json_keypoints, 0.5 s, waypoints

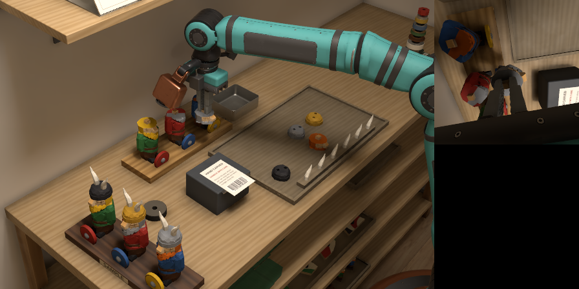R 731 295 146, 0 -1 -100, -99 -17 0, 11. Base. Camera -241 1190 1043, 57 -55 -61, -68 -73 3
{"arm": {"points": [731.9, 295.5, 266.0, 746.6, 297.5, 145.9, 716.4, 292.3, 146.0]}, "base": [0.0, 0.0, 0.000]}

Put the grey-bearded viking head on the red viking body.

{"arm": {"points": [802.7, 334.6, 278.0, 813.5, 335.6, 158.0, 793.6, 333.4, 157.9]}, "base": [-0.3, -1.1, 0.000]}
